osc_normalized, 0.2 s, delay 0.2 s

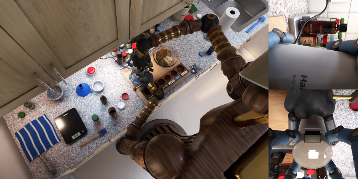R 590 -61 209, 7 0 -100, 70 71 5, 75, tips 0 -48 178, 45 0 178, 0 46 178, -49 0 178. L 630 -68 94, 98 -1 -18, 14 70 70, 73, tips 0 48 175, 67 2 177, -6 -44 176, -25 -1 175. Base. Camera 171 336 1333, 25 -23 -94, -60 -80 3

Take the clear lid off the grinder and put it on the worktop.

[0.003, -0.003, 0.052, 0.000, 0.000, 0.000, 0.38, 0.000, 0.000, 0.000, 0.000, 0.000, 0.000, 0.000, 0.000, 0.000, 0.000, 0.000, 0.000, 0.000, 0.000, 0.000, 0.000, 0.000, 0.000, 0.41, 0.000, 0.000, 0.000, 0.000, 0.000, 0.000, 0.000, 0.000, 0.000, -0.006, 0.000, 0.000, 0.000, 0.000, 0.000]
